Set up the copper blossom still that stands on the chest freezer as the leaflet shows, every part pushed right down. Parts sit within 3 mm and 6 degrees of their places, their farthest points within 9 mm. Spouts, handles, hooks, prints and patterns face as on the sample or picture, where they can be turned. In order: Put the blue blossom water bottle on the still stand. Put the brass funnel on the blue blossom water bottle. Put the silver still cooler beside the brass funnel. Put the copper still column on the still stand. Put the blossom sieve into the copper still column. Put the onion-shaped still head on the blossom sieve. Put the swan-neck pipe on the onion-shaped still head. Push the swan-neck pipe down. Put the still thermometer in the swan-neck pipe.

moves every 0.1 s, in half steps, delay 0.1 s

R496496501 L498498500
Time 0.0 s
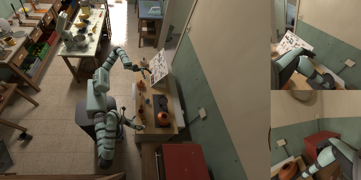C557 R513719323567561542554498416081t513490603i518589604m503590605e460728261 L536712429565546439438485423081t513510603i518411604m503411605e462706502

hold
R498498500 L495502497496502503500
L494510487489504508500e504504499
L493518477480506515500e506502497
L490524469472508520500e506506499
L484530460465510527500e508508499
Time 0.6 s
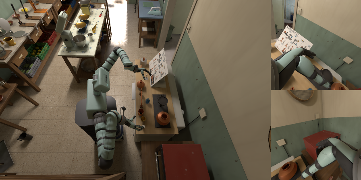C557 R513720323567561542554498416081t513490603i518589604m503590605e460729261 L535715425560544434437475426081t513510603i518411604m503411605e463707501

L479534450458510534500e512508496
L474532443449508541500e514510496
L467532438440506549500e514514498
L463526436433502558500e514516498
L461514435426498567500e516516496
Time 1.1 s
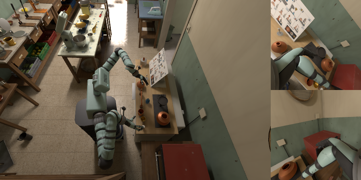C557 R513720323567561542554498416081t513490603i518589604m503590605e460729261 L529724410542527413450427453081t513510603i518411604m503410605e466709500

L463504434419492576500e516516496
L470490440417486584500e516516496
L481480448414480593500e520524495
L494472458413474601500e522528495
L512468470414470609500e520526495
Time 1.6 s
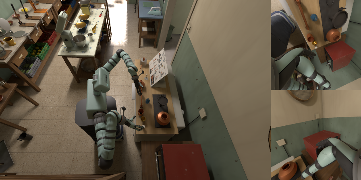C557 R513720323567561542554498416081t513490603i518589604m503590605e460729261 L522723393548488413519405524081t513510603i518411604m503410605e470713499

L530472484415466615500e519526493
L548482497415460619500e518528496
L562498510418456622500
L569516521422454622500
L573538530427450619500
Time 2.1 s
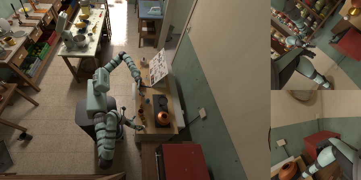C557 R513719323567561542554498416081t513490603i518589604m503590605e460728261 L534718390584505447553506585081t513510603i518411604m503410605e475718497

L570560537431448616500e517530494
L560576542436446610500
L548590544446446604500
L532596542453446597500
L514598541460446590500
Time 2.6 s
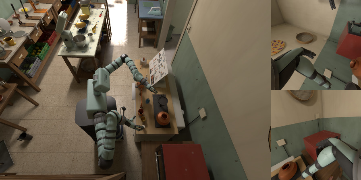C557 R513720323567561542554498416081t513490603i518589604m503590605e460729261 L551738401566566464462571560081t513510603i518411604m503410605e479725496

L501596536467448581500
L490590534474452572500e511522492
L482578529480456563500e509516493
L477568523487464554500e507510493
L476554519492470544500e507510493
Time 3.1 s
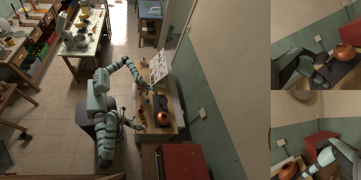C557 R513720323567561542554498416081t513490603i518589604m503590605e460729261 L550765410524589461405530508081t513510603i518411604m503410605e481730494

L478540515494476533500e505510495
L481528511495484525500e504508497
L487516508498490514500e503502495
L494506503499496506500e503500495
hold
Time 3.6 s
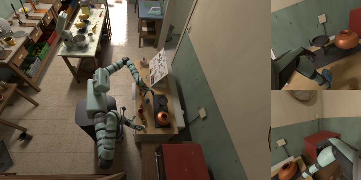C557 R513720323567561542554498416081t513490603i518589604m503590605e460729261 L545777413506591458401501487081t513510603i518411604m503410605e482732494

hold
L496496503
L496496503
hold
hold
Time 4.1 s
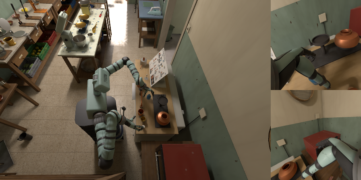C557 R513720323567561542554498416081t513490603i518589604m503590605e460729261 L545777413506590458401500487081t513510603i518411604m503410605e482732494

L502488512t500497501i500503501m500504500
L505482525502502500500t500491501i500509501m500509500
L511486549502506500500t500488501i500511501m500512500
R496496503 L515494567500508500500t500488500i500512500m500512500
L514502559500506500500t500489500i500511500m500512500
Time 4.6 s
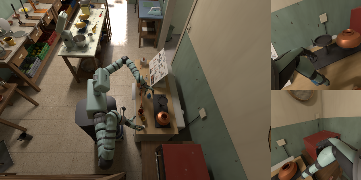C557 R513720323567561542554498416081t513490603i518589604m503590605e460729261 L546774419505591459401500489072t513503605i518419606m503418605e479731497

L509506539t500496500i500501500m500503500
L504504518t500490500i500506500m500504500
Lt500497500i500501500m500502500
Lt500496500i500504500m500505500
Lt500496500i500502500m500502500
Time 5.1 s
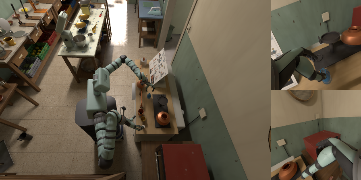C557 R513719323567561542554498416081t513490603i518589604m503590605e460728261 L549776428503591458400500492049t513490605i518429606m504428605e476733501

Lt501484498i500510499m500505499
Lt500499500i500501500m500501500
L496496503t500503500i500500499m500501500
Li500497500
L496496501
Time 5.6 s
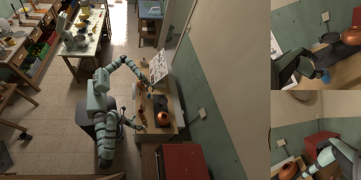C557 R513719323567561542554498416081t513490603i518589604m503590605e460728261 L549776428503591459400500492040t513485604i518433605m504432605e475733501

L496496501
hold
hold
L498508502500502500500t500498500i500501500
L500522502t500494500i500503500m500502500
L502538502t500497500i500502500
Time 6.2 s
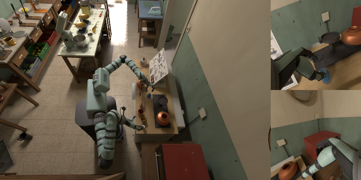C557 R513719323567561542554498416081t513490603i518589604m503590605e460728261 L549776428503591459400500492044t513489605i518432605m504432605e475733502

L502546500498500498500t500497500i500502500m500501500
L502542498t500492499i500506500m500503500
L499532496t500499500i500501500m500501500
L497520496t500494499i500504500m500503500
L498510498t500504500i500499500m500501500
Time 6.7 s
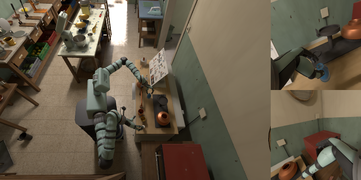C557 R513719323567561542554498416081t513490603i518589604m503590605e460728261 L550788428504591458400500492033t513481604i518437605m504435605e477740501

L498502500500502500500i500499500
L498498500
hold
hold
Lt500495500i500505500m500505500
hold
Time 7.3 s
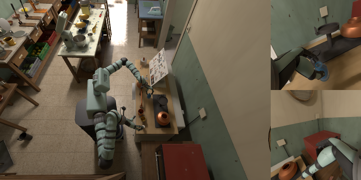C557 R513719323567561542554498416081t513490603i518589604m503590605e460728261 L550789427503591458400500493037t513485604i518436605m504436605e477741501

Lm500505500
Lt500496500i500505500m500505500
Li500505500m500505500
Lt500497500m500505500
Lt500497500i500505500m500505500
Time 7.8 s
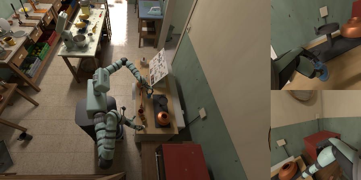C557 R513719323567561542554498416081t513490603i518589604m503590605e460728261 L550789427503591458400500493023t513479604i518443605m504443605e477741501

Lt500496500i500505500m500505500
Lt500501500i500500499m500505500
Lt500498499i500502499m500500499
Lt500491498i500505498m500501499
Lt501488497i500507499m500501499
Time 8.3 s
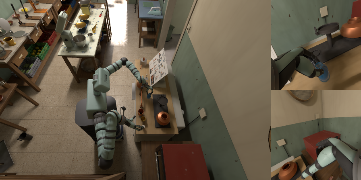C557 R513719323567561542554498416081t513490603i518589604m503590605e460728261 L550789427503591458400500493019t513479605i518446605m504448606e477741501

L498494500
L498486500i499507498m500503499
L510474503500496500500i499508498m500504499
L535460505500492500500
L562460512500486500500
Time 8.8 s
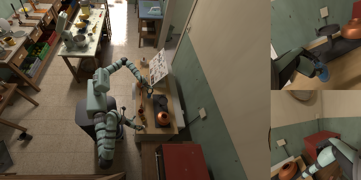C557 R513719323567561542554498416081t513490603i518589604m503590605e460728261 L551787427503591458400500492017t513476604i518446605m503448605e477740500

L585470517500482500500t501489497i500509497
L592482508500480498500t501487497i500510497
L589490488500480498500t501486496i499511496m500504498
L572496478502482498500
L544504480502488498500
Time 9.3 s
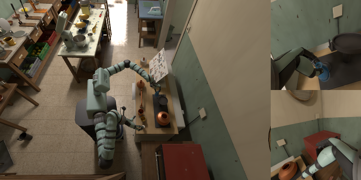C557 R513719323567561542554498416081t513490603i518589604m503590605e460728261 L573781429509590458403499477016t513476604i518447605m503449605e487739487

L520506487500494498500
L506500497
hold
hold
hold
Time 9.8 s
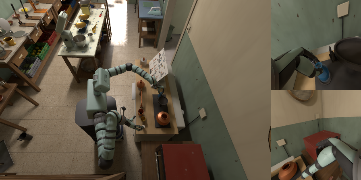C557 R513719323567561542554498416081t513490603i518589604m503590605e460728261 L580782426512590459404500471016t513476604i517447605m503449605e491740480

L498498500
L500502502
L503504504
L501504504
L500504502
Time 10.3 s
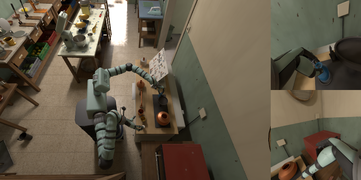C557 R513720323567561542554498416081t513490603i518589604m503590605e460728261 L581783426512590459404500471016t513476604i517447605m503449605e491741480

L498506502
L498506502
L498506502
L496506501502500500500
L496506499504500497500
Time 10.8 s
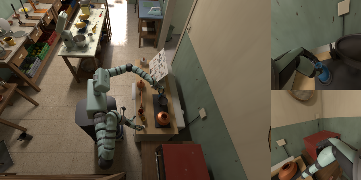C557 R513719323567561542554498416081t513490603i518589604m503590605e460728261 L582785426512590459404500471016t513476604i517447605m503449605e492742480

L495506497506500497500
L496504499
L496504501
hold
hold
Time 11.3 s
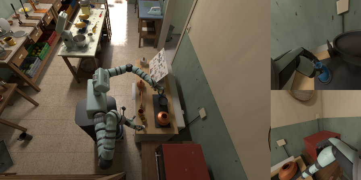C557 R513719323567561542554498416081t513490603i518589604m503590605e460728261 L581787425513592462404502471016t513477604i517447605m503449604e492743479

Lt501489497i500507498m500502500
L498500500t500496499i500502499m500501500
L498498500t500501500i500499500m500499500
Lt500501500i500499500m500499500
L498496502t500502500i500498500m500498500
L498494502t500502500i500497500m500497500
L496484503t500505500i500493500m500492500
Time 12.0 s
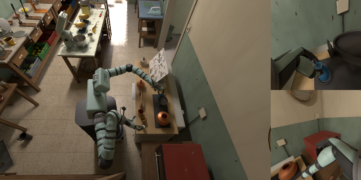C557 R513720323567561542554498416081t513490603i518589604m503590605e460728261 L581787425513592462404502471020t513479604i517445605m503448605e492743479

L495474505t500511500i500489500m500486500e500482500
L493456511t500515500i500485500m500484501
L488440514t500518500i500482500m500482501
L467434511498502500500t500517500i500482500m500482500
L444436502496506501500t500511500
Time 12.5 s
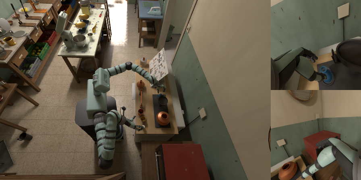C557 R513720323567561542554498416081t513490603i518589604m503590605e460728261 L579777427513591462404502471057t513496605i517426606m503428606e491737481

L422450490496508499500
L410464478496510499500
L407476466494512501500
L409484458494512501500
L414488447494514501500
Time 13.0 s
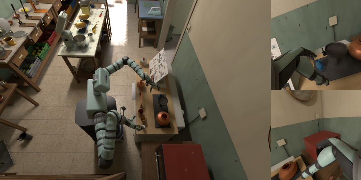C557 R513719323567561542554498416081t513490603i518589604m503590605e460728261 L558766421511590457402502479074t513504605i517417605m503418605e483730493

L419492438492514503500e498488498
L428498429492514503500e508488485
L435502422494514501500e519498473
L444508417494514501500
L454510411492514501500
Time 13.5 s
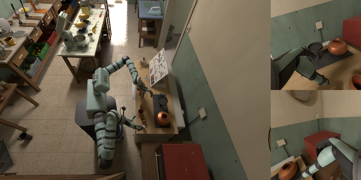C557 R513719323567561542554498416081t513490603i518589604m503590605e460728261 L538766402505587451400501492074t513504605i517417605m503418605e483727491

L462514410492512501500
L471518409492512501500
L481524408494512501500
L488530409494510501500
L493540418494510501500
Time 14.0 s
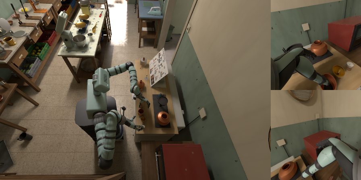C557 R513719323567561542554498416081t513490603i518589604m503590605e460728261 L531772376498584446400500503074t513504605i517417605m503418605e492732476

L498546430494510501500
L500540456
L499530480498502498500
L499514494498502498500
hold
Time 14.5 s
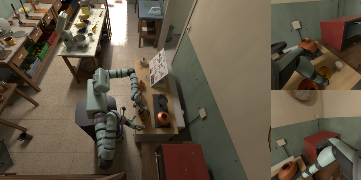C557 R513720323567561542554498416081t513490603i518589604m503590605e460728261 L531782362495582443400500509074t513504605i517417605m503418605e497742462

hold
hold
L498508498t500497500i500503500m501501500e501502496
L497522496t500495501i500503501m501502501
L497536492t500498500i500502500m500503500
L495542491t500499500i500501500m500501500
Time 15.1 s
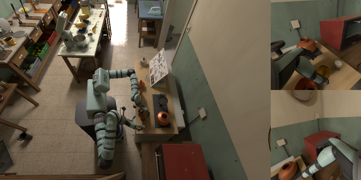C557 R513720323567561542554498416081t513490603i518589604m503590605e460728261 L531785361494582443400500509071t513502605i517419606m504418605e497744462

L494540489t500494501i500504501m500502500
L497532490t500501500i500499500m500501500
L497520494t500496500i500502500m500502500
L496508499t500493500i500505500m500504500
L496502501t500488500i500508500m500505500
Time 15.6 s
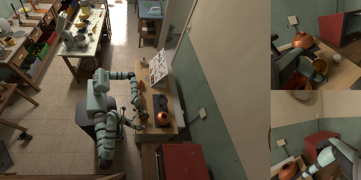C557 R513719323567561542554498416081t513490603i518589604m503590605e460728261 L530795358495582443400500509066t513499605i517421606m504421605e497752458

Lt500503499i500498499m500499500
Li500496499
hold
Lt500499500i500502500m500504500
Lt500495500i500505500
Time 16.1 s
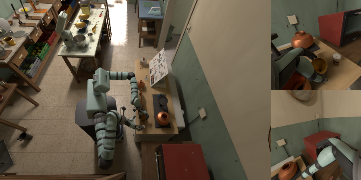C557 R513719323567561542554498416081t513490603i518589604m503590605e460728261 L530796358495582443400500509064t513498604i517422605m504422605e497752458

Lm500505500
Lt500496500i500505500m500505500
Lt500496500i500505500m500505500
Lt500496500i500505500m500505500
Lt500496500i500505500m500505500
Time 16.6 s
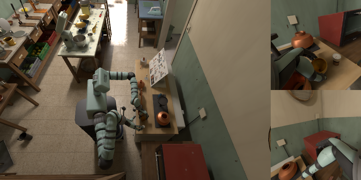C557 R513719323567561542554498416081t513490603i518589604m503590605e460728261 L530796358495582443400500509052t513493605i517429605m504429605e497752458

Lt500501500i500502500m500505500
Lt500501500i501500500m500505500
Lt500497500i500501500m500501500
Lt500490500i500505500
Lt501485498i500508499m500502499
